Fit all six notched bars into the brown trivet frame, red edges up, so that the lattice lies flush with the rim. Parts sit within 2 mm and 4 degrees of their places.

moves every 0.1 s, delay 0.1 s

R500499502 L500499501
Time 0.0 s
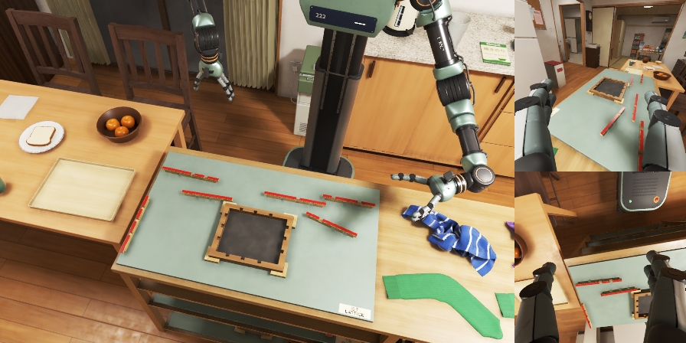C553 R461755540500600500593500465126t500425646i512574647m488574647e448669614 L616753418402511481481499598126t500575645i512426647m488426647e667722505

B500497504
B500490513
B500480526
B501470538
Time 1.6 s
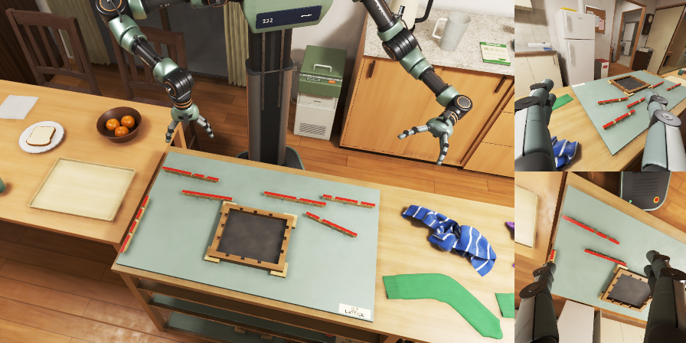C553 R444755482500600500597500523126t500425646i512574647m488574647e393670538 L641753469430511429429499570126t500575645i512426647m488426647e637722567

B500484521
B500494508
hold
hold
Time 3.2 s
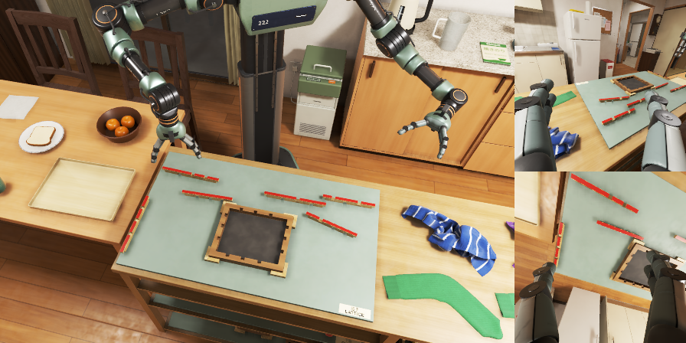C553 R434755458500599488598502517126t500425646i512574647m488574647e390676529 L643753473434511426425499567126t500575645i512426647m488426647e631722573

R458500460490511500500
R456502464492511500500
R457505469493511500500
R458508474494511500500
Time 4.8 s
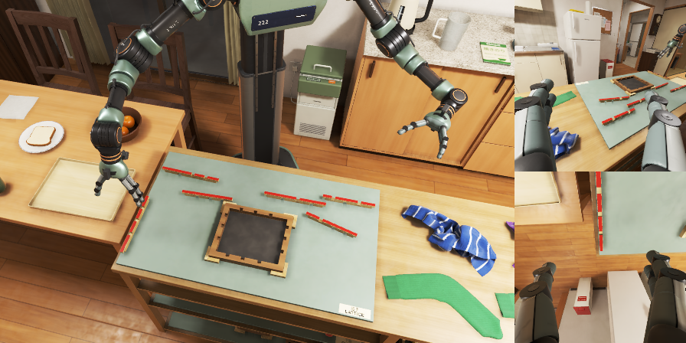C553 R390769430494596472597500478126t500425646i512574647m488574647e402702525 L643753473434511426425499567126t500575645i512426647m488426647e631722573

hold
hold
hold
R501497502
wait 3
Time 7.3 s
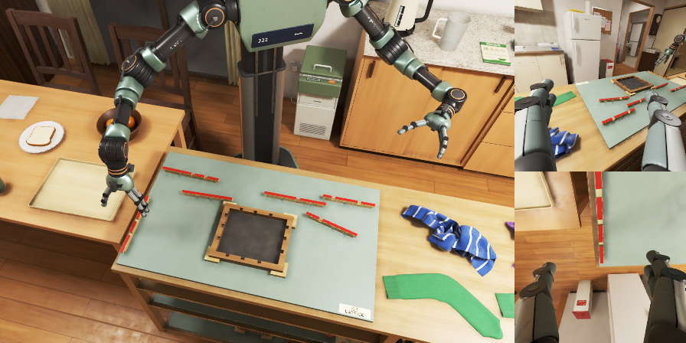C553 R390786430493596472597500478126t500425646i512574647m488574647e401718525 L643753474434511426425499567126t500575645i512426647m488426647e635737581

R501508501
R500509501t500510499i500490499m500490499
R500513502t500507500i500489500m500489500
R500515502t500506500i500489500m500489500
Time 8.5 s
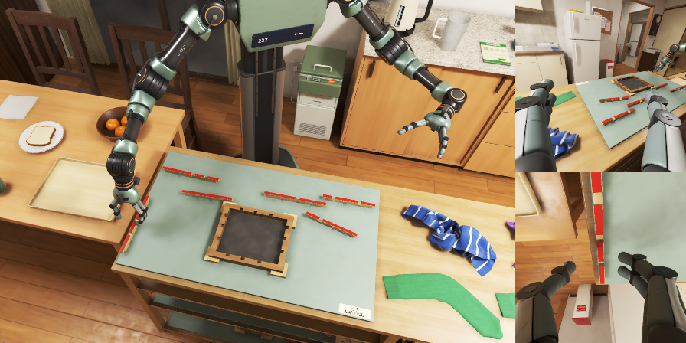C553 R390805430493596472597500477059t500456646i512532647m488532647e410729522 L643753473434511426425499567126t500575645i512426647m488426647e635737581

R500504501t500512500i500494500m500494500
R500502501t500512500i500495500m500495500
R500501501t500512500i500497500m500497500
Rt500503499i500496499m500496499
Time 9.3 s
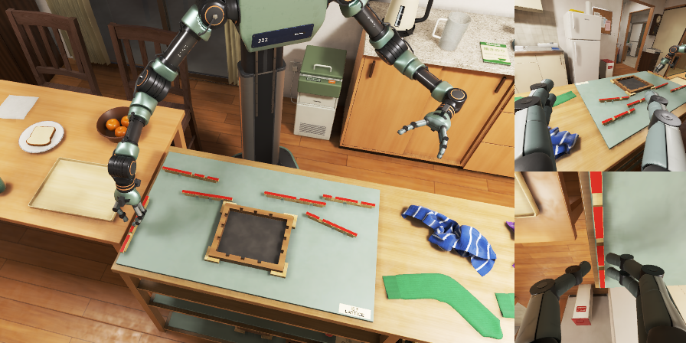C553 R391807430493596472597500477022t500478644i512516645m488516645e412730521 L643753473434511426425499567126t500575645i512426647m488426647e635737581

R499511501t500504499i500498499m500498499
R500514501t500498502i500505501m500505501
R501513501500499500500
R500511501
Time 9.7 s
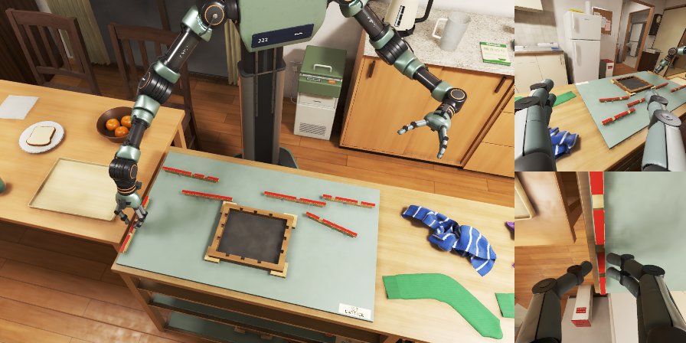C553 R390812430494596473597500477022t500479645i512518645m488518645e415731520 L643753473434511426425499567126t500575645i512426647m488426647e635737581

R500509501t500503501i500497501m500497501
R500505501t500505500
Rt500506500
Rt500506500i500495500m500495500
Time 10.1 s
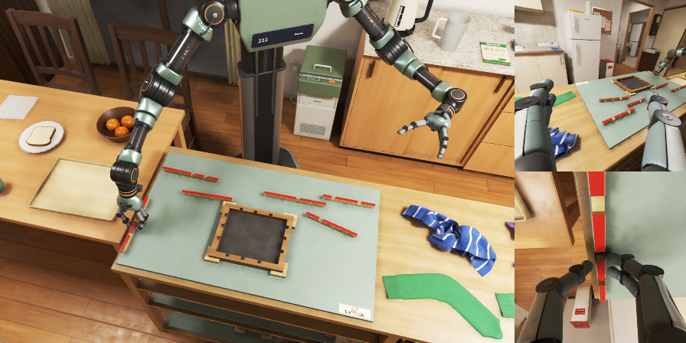C553 R390816430494596472598500478019t500482646i512518647m488517647e417732518 L643753473434511426425499567126t500575645i512426647m488426647e635737581

Rt500505500i500494500m500495500
R499500501t500505500i500494500m500495500
Rt500506500i500494500m500494500
Rt500500499i500493499m500499499
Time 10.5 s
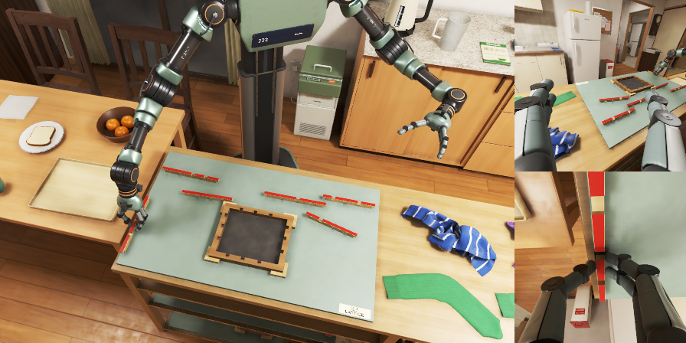C553 R391816430494596472598500478010t500487646i512514647m488513647e417732518 L643753474434511426425499567126t500575645i512426647m488426647e635737581

Rt500506498i500494498m500495498
Rt500518491i500486493m500486493
Rt500528484i500479489m500479490 L499499501
R499499502t500530482i500476488m500476488
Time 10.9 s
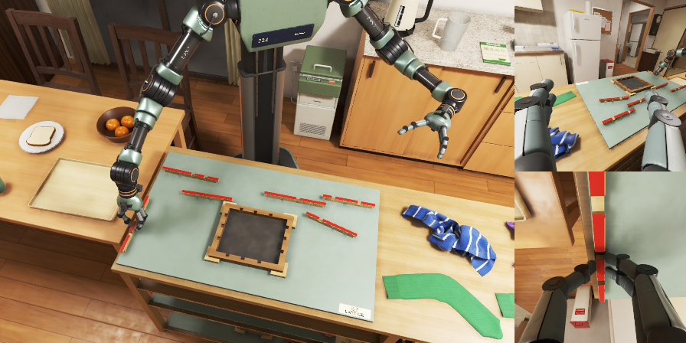C553 R390816430494596472598500478007t500488645i512512647m488512647e417732518 L643753474434511426425499567126t500575645i512426647m488426647e635737581

R500489502
R500477501t500526485i500478490m500478490
R501465500t500520489i500483492m500482492
R508461501499497500500t500520490
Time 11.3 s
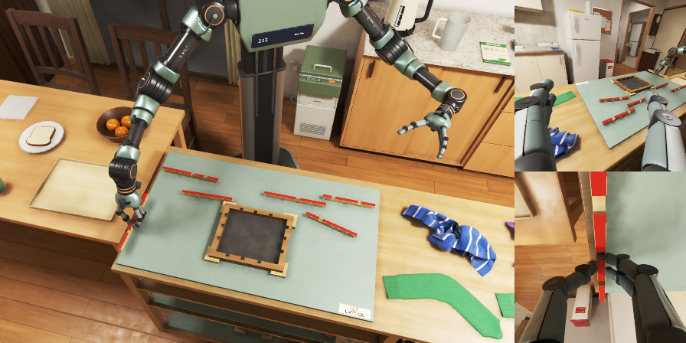C553 R390810430494596472597500478006t500489645i512512647m488512646e414731520 L643753473434511426425499567126t500575645i512426647m488426647e635737581

R526469500500489499500
R544481498500482499500t500523487i500481491m500480491
R554491496500478500500t500522488m500481492
R558497496500476500500t500520489i500483492m500482492
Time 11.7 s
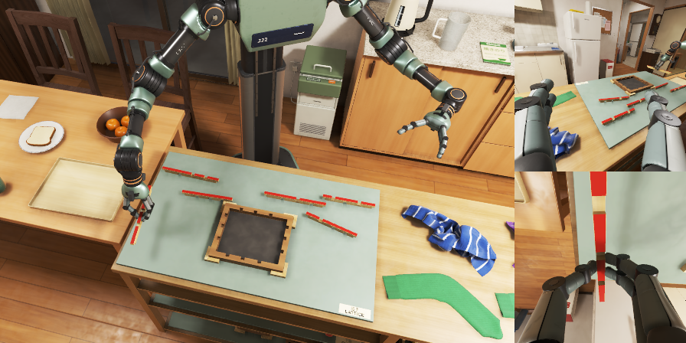C553 R404798429499596471600500497006t500489645i512512647m488512646e409728525 L643753474434511426425499567126t500575645i512426647m488426647e635737581

R559499496500476499500
R558500497500476499500
R557499497500476499500
R558499497500476499500
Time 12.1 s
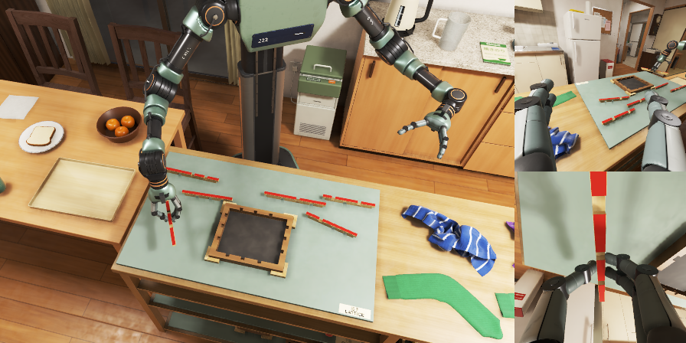C553 R429798427510596473595499532006t500489645i512512647m488512647e417736523 L643753473434511426425499567126t500575645i512426647m488426647e635737581

R557499496500476500500
R558500496500476500500
R558500496500476499500
R559499496500475499500
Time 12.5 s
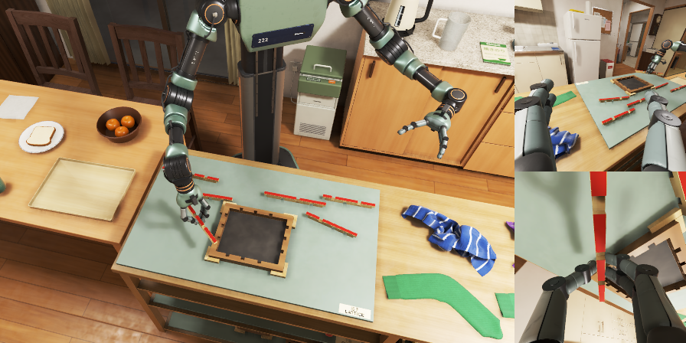C553 R455799425519596478577499564006t500489645i512512647m488512647e432743518 L643753474434511426425499567126t500575645i512426647m488426647e635737581

R557499496500476500500
R557499496500477500500
R558499496500476500500
R555501497500477500500
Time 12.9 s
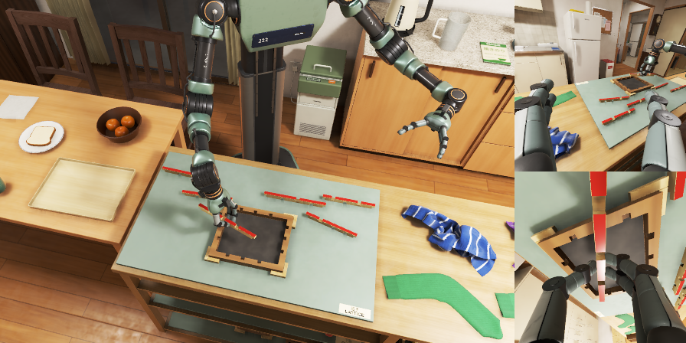C553 R481799423526596487548499587006t500489645i512512647m488512647e451745511 L643753474434511426425499567126t500575645i512426647m488426647e635737581

R548509497500480500500
R539516498500484500500
R521518499500491500500t500522489i500482492m500481492
R507516500t500524486i500480490m500479490
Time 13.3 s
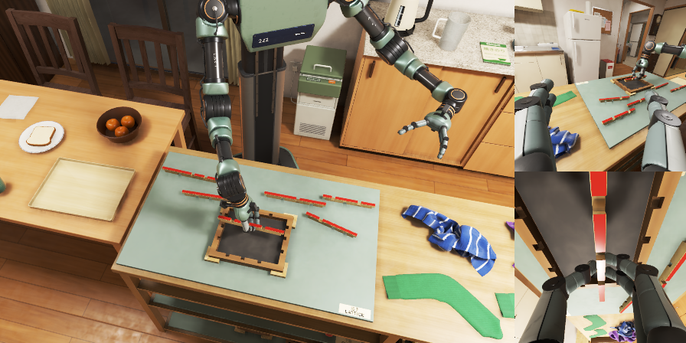C553 R501804422528596495523498597006t500489645i512512647m488512647e467741503 L643753474434511426425499567126t500575645i512426647m488426647e635737581

R499509501t500523487i500480491
Rt500520490i500483493m500482492
hold
R498499501
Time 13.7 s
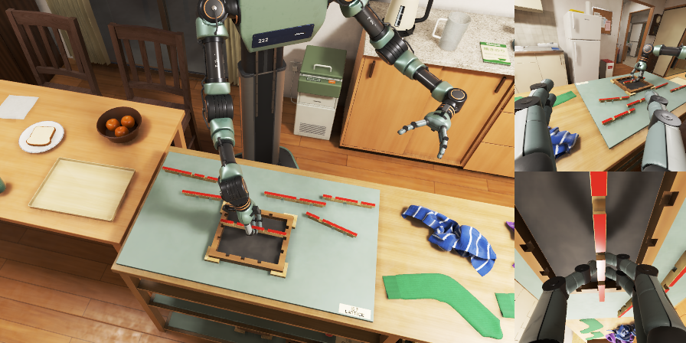C553 R501807422528596495522498598006t500489645i512512647m488512647e469740502 L643753474434511426425499567126t500575645i512426647m488426647e635737582

hold
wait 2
R498499501
hold
hold
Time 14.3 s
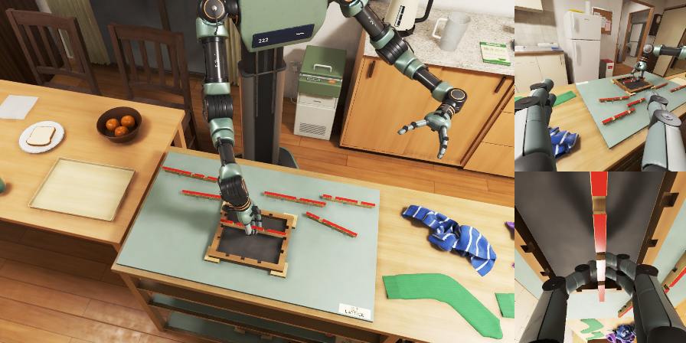C553 R501807421528596495522499598006t500489645i512512647m488512647e469740502 L643753474434511426425499567126t500575645i512426647m488426647e635737581

hold
R499501499501499499500
R500502498502499499500
R500502498
R500501500501499500500
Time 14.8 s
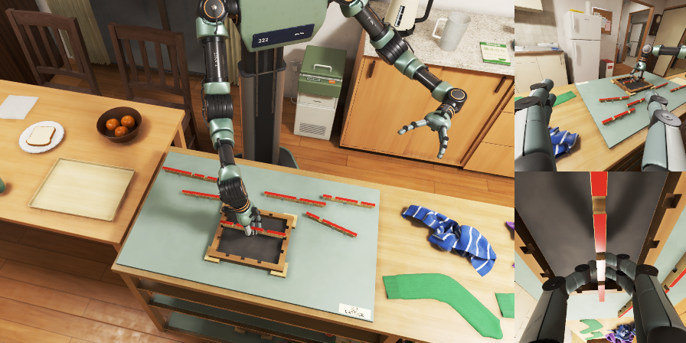C553 R501808421529596497521497598006t500489645i512512647m488512647e470738500 L643753474434511426425499567126t500575645i512426647m488426647e635737581

R500501501
R500501501
R499503501
R499503501
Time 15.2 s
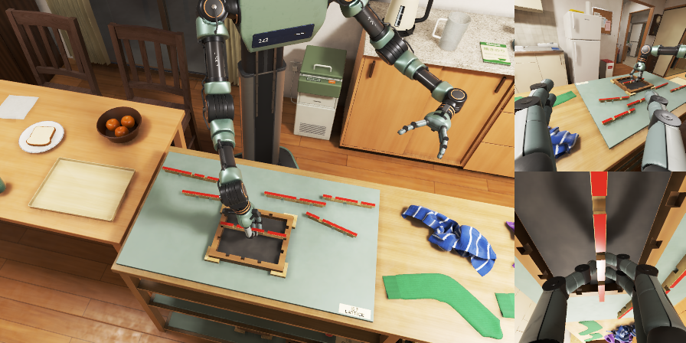C553 R501809421529596498520496598006t500489645i512512647m488512647e470737499 L643753474434511426425499567126t500575645i512426647m488426647e635737582

R499502501
hold
hold
hold
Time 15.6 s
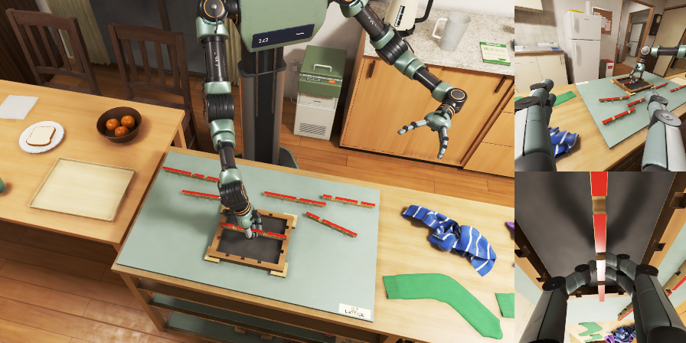C553 R501811420529596498520496598006t500489645i512512647m488512647e471736498 L643753474434511426425499567126t500575645i512426647m488426647e635737581

R499500501
R499501501500501499500
R499501501
R499502501
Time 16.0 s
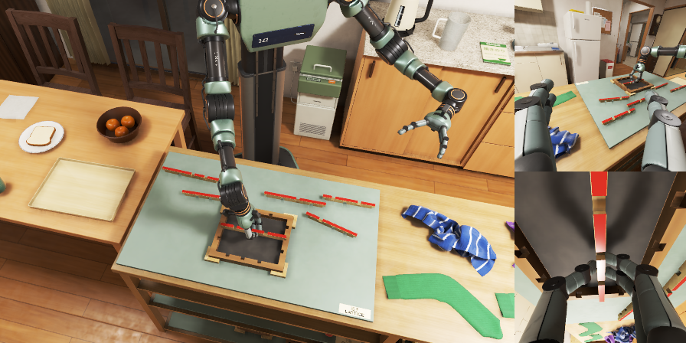C553 R501811420529596498521496598006t500489645i512512647m488512647e471736498 L643753474434511426425499567126t500575645i512426647m488426647e635737581

R500503501
R500503502
hold
R499500501
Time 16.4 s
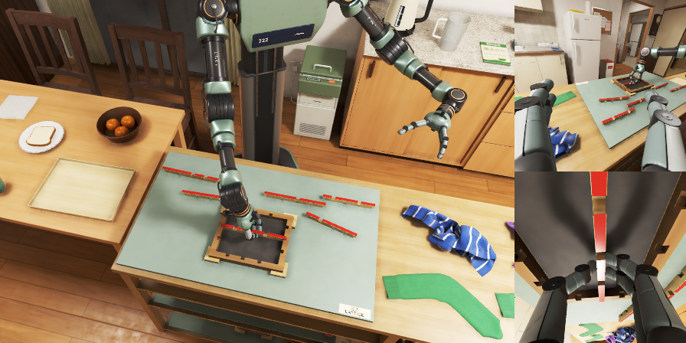C553 R501813420530596498521496598006t500489645i512512647m488512647e471736498 L643753474434511426425499567126t500575645i512426647m488426647e635737581

hold
hold
R499500501
R499503501t500515493i500487494m500486494
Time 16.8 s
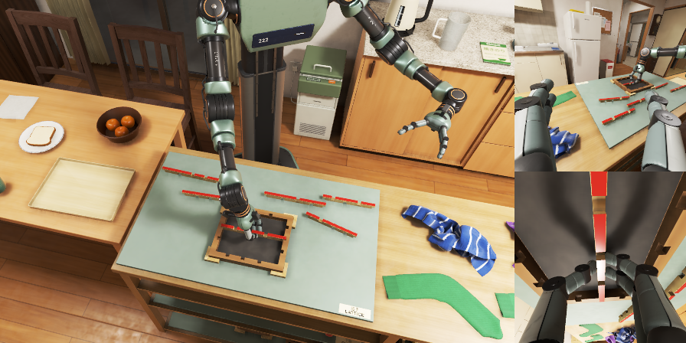C553 R501813420530596498521496598006t500489645i512512647m488512647e471736498 L643753474434511426425499567126t500575645i512426647m488426647e635737581

R499502501500499501500t500505498i500495498m500495498
Rt500499500i500501500m500501500
R499499501500500500500t500498500i500502500m500502500
Rt500497500i500503500m500503500
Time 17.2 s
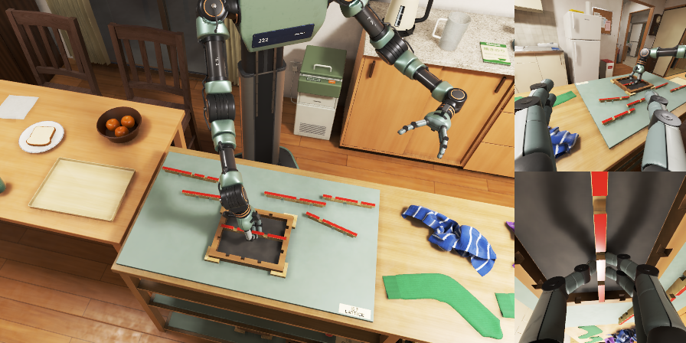C553 R501814420529596498520496598008t500488645i512513647m488513647e471735497 L643753474434511426425499567126t500575645i512426647m488426647e635737581

Rt500496500i500504500m500504500
R499499502
Ri500503500m500501500
R499498502
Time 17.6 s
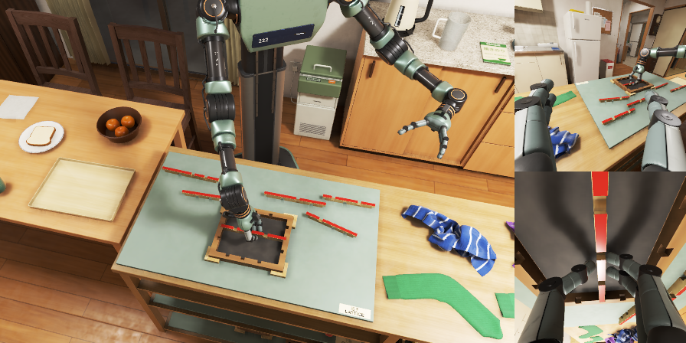C553 R501814420529596498521496598016t500484645i512517647m488517647e471735497 L643753474434511426425499567126t500575645i512426647m488426647e635737581

R499491501
R499482501i500499500
R499473501t500499500
R499468502
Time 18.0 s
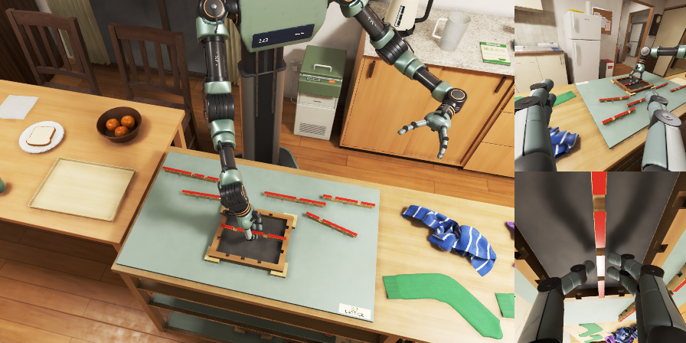C553 R501811420529596498520496598018t500483646i512518647m488517647e471736498 L643753474434511426425499567126t500575645i512426647m488426647e635737581

R499471501
R499478501
R500488501
R500495501
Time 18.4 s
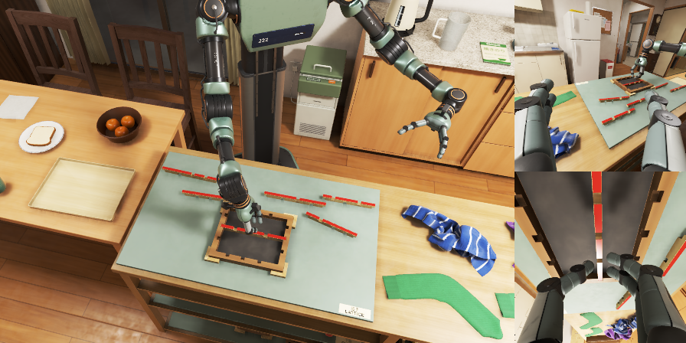C553 R501799421529596498521496598018t500482646i512517647m488517647e469738500 L643753474434511426425499567126t500575645i512426647m488426647e635737581

hold
hold
R499499501 B500501501
B502508505
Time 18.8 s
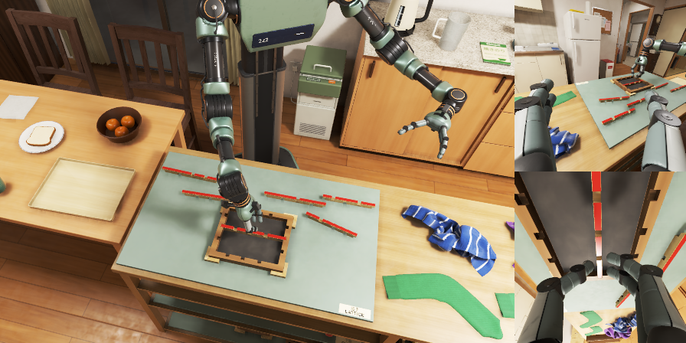C553 R501798421529596498520496598018t500482646i512517647m488517647e469738500 L643753474434511426425499567126t500575645i512426647m488426647e635737581

B504520513
B506534523
B508545531
B510553537
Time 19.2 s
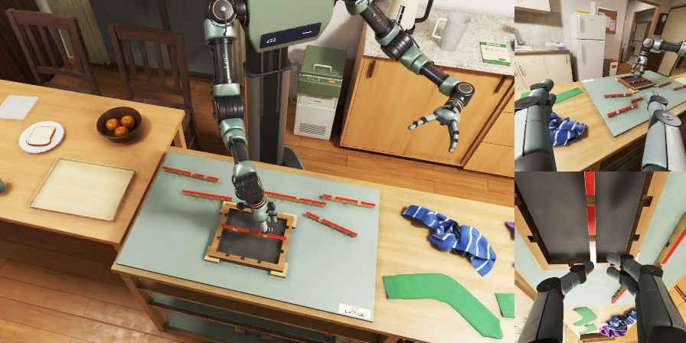C553 R519799421530595500515495599018t500482646i512517647m488517647e480738499 L657753481438512423422499563126t500575645i512426647m488426647e644737587

B511558541
B511560542
B510558541
B508550536
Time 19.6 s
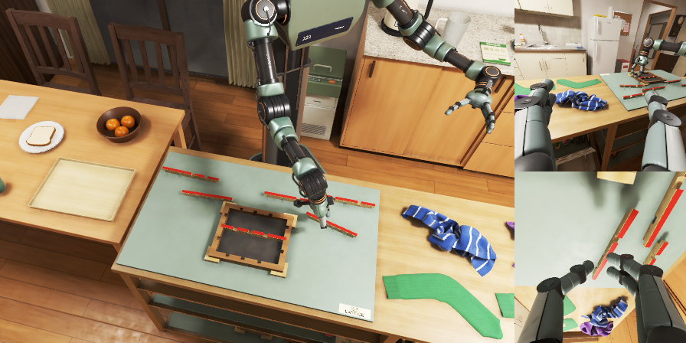C553 R567798426529596503503496600018t500482646i512517647m488517647e516738499 L697754503448511416415499553126t500575645i512426647m488426647e668737606

B507541529
B506529521
B503515512
hold
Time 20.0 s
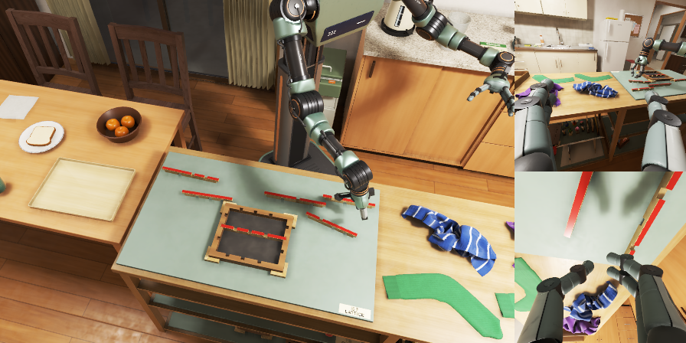C553 R597798434528596505495496600018t500482646i512517647m488517647e543738502 L721754521454511412411499546126t500575645i512426647m488426647e685737622

hold
hold
hold
hold
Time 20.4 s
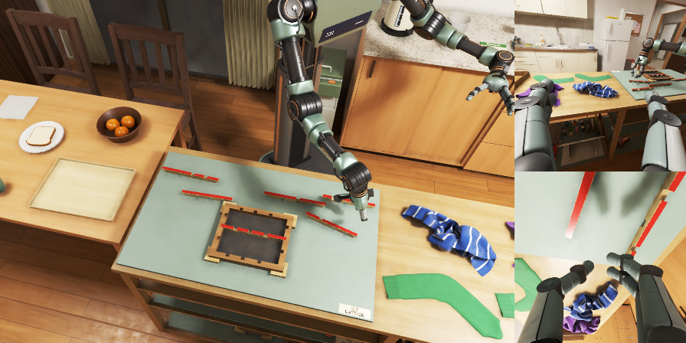C553 R595798433529596506495496600018t500482646i512517647m488517647e544738502 L718753520455511412411499546126t500575645i512426647m488426647e685737623

hold
hold
hold
hold
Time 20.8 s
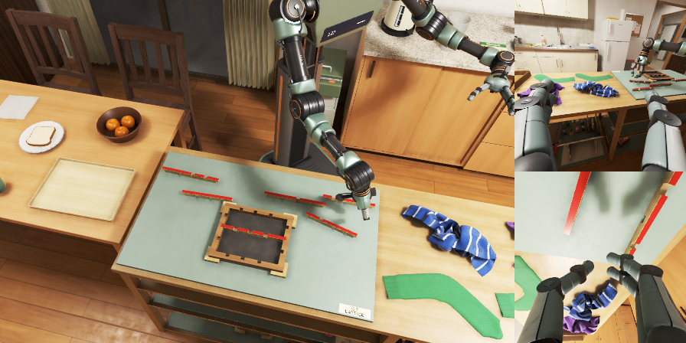C553 R597798433528596505495496600018t500482646i512517647m488517647e545738502 L720754520455511412411499545126t500575645i512426647m488426647e685737623

hold
R498500510498504501500t500496500i500504500m500504500
R497501522496508501500
R495503535496512501500
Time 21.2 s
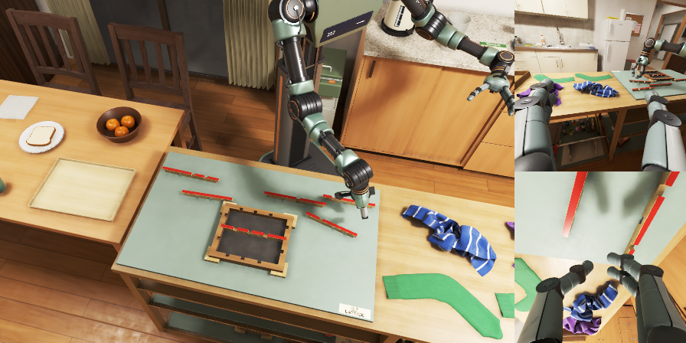C553 R596799436528596503499497600021t500480646i512519647m488518647e544740504 L720753520455511412411499545126t500575645i512426647m488426647e685737623

R492504543497516501500
R492513540499515500500
R495522531501511499500
R498522516501506499500
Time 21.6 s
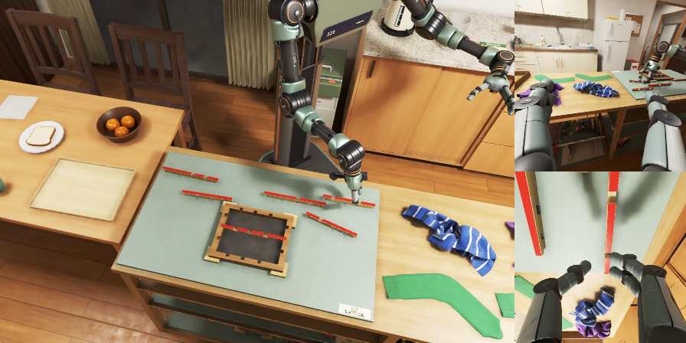C553 R593803452527596494520501598026t500478646i512521647m488521647e538753522 L720753521455511412411499546126t500575645i512426647m488426647e685737623

R499517505
R498509500
hold
hold
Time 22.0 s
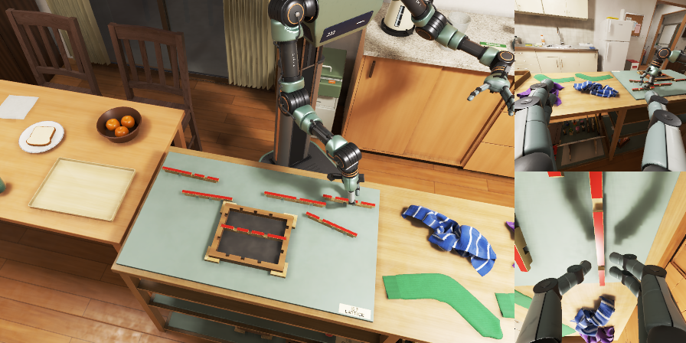C553 R593810454527596493523500597026t500478646i512521647m488521647e537755527 L720753520455511412411499546126t500575645i512426647m488426647e685737622

hold
R499506501
R500513500
R500514500
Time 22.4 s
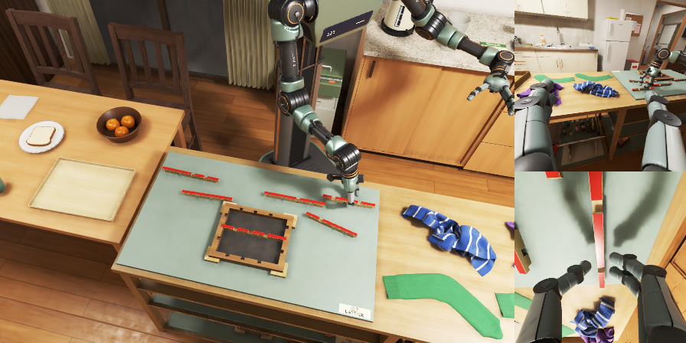C553 R593811455527596494523500597026t500478646i512521647m488521647e537755527 L720753520455511412411499545126t500575645i512426647m488426647e685737623

R500511501t500504500i500495500m500495500
R499506501t500505500m500494500
R499502501t500505500i500494500m500494500
R499500500t500505500i500494500m500494500
